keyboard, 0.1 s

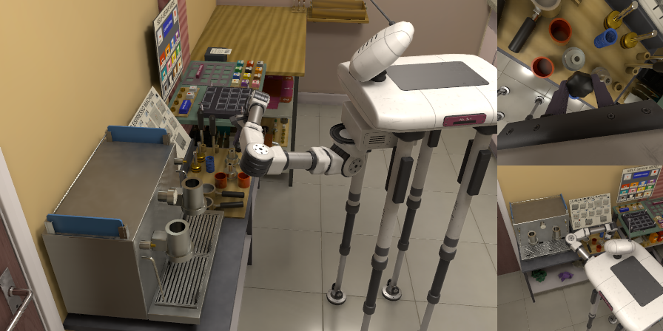R -39 1062 1652, -34 94 3, -66 -27 70, 39. Base. Camera 1211, 0 57 82, 100 0 0

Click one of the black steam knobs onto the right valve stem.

> a7 r9 s21 j4 x10
